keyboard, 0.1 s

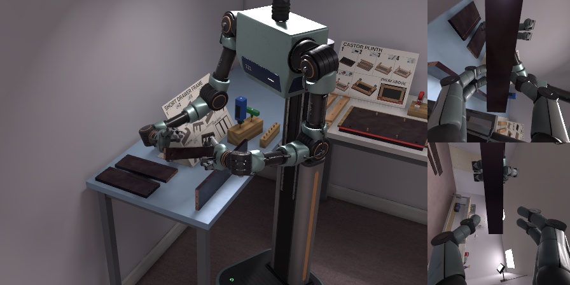R -136 998 1661, 53 -26 -81, 9 -93 36, 63, tips 0 -41 145, 12 40 147, -12 40 147. L -29 1004 1631, -51 31 80, 3 -93 38, 35, tips 0 26 144, 12 -26 146, -12 -26 146. Base. Camera 1270, 0 51 86, 100 0 0

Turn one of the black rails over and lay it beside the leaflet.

R> f1 L> r1 x15
